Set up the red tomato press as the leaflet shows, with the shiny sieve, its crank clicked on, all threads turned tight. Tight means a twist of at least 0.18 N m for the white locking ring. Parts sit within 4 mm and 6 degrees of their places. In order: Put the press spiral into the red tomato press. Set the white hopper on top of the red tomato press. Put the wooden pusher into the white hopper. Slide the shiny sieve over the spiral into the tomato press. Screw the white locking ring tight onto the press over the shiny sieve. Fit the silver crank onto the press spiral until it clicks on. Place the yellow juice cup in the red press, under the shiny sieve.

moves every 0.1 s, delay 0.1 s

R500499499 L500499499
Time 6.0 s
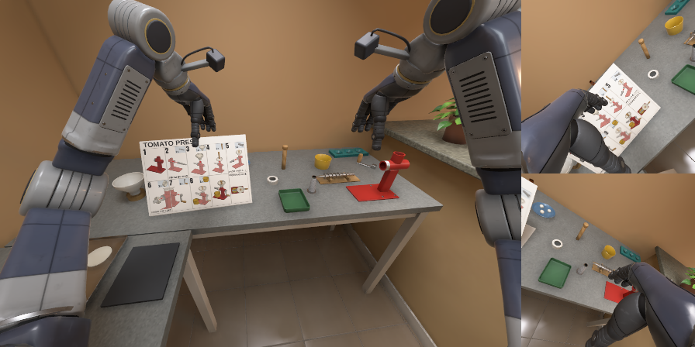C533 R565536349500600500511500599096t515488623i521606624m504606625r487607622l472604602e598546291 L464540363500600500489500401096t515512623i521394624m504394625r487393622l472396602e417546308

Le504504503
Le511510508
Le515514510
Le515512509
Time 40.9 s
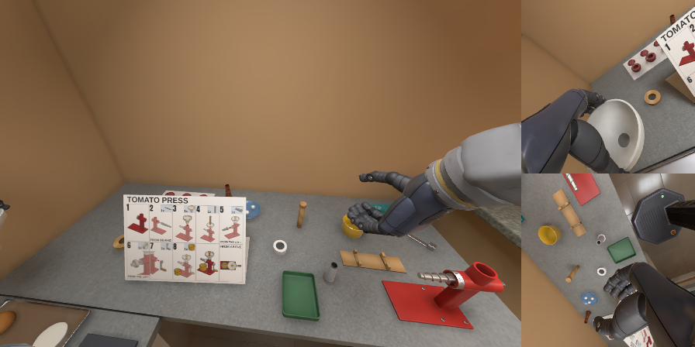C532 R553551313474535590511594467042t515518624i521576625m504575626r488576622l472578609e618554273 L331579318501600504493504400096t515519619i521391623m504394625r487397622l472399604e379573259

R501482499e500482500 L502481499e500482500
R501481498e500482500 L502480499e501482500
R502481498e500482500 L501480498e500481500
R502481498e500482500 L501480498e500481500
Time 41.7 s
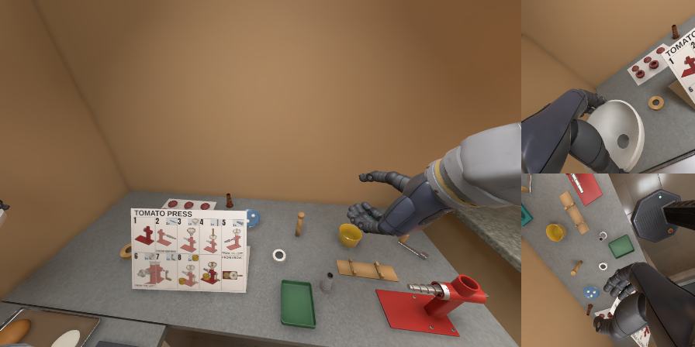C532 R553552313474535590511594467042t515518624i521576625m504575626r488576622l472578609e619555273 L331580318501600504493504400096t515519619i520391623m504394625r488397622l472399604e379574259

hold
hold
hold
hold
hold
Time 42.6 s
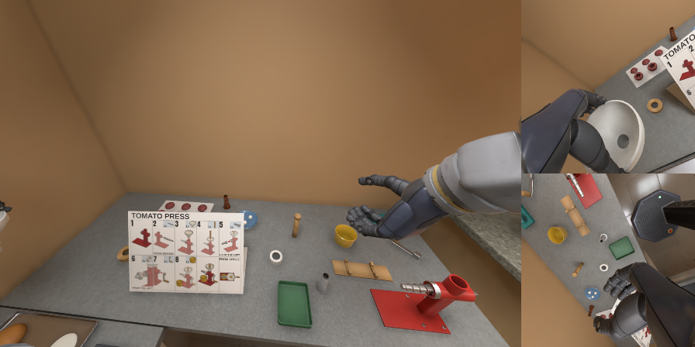C533 R554553313474535590511593466042t515518624i521576625m504575626r488576622l472578609e622556271 L332583318502600504493504400096t515519619i521391623m504394625r488397623l472399604e382575257

B485450461
B483445457
B482443455
B483446457
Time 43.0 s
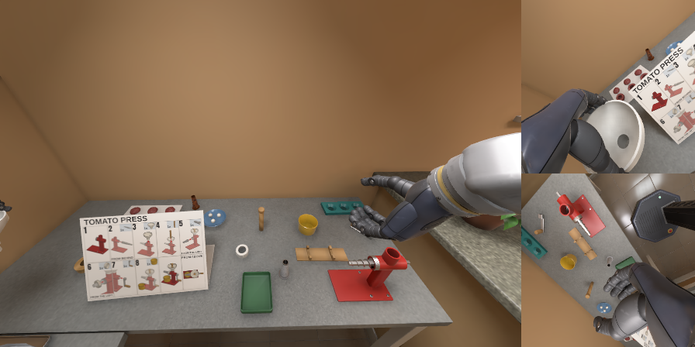C533 R553554313474535590510594467042t515518624i521576625m504575626r488576622l472578609e618556272 L331580317500600504493504400096t515519619i521391623m504394625r488397623l472399604e377575258

Lt500494501r500501500 B485453462
B488462470
B492474479
B497488490
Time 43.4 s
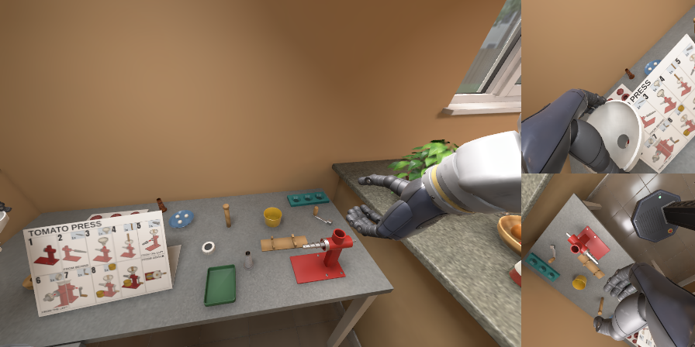C532 R552553313474535590510594467042t515518624i521576625m504575626r488576622l472578609e617555274 L330580318500600504493504400096t515519618i521391623m504394625r488397623l472399604e377575259

R495499501
hold
hold
hold
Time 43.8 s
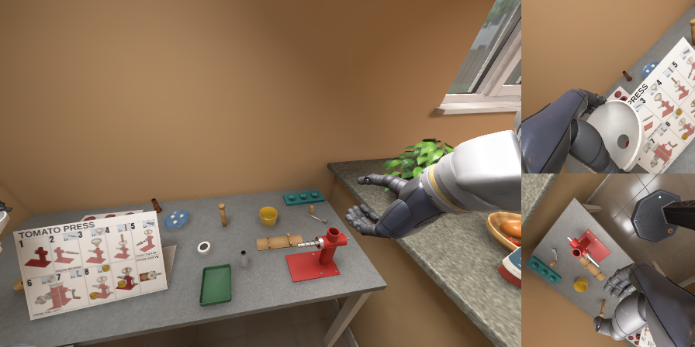C533 R553553313474535590511594466042t515518624i521576625m504575626r488576622l472578609e620555272 L331582318501600504493504400096t515519618i521391623m504394625r488397623l472399604e380575258

hold
hold
hold
hold
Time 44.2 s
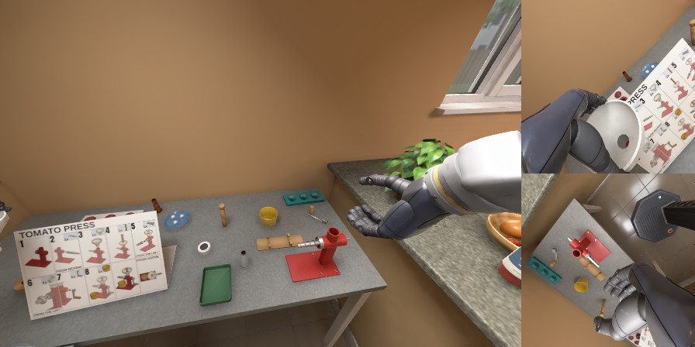C532 R553553313474535590511594467042t515518624i521576625m504575626r488576622l472578609e618556273 L330581318501600504493505400096t515519618i521391623m504394625r488397623l472399604e378575259

hold
L516499509500503500500
L535498518500506500500
L546498524500507500500
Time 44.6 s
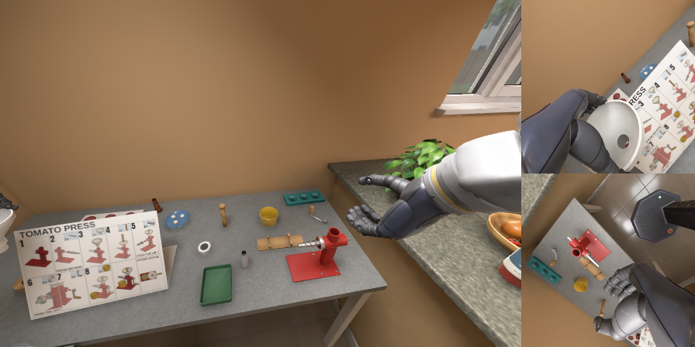C532 R553553313474535590511594467042t515518624i521576625m504575626r488576622l472578609e619555273 L338581322501600504489504401096t515519618i521391623m504394625r488397623l472399604e380578261

L549498526501508500500
L549499527501508499500
L548499527500508499500
L548499527500509499500e509508517
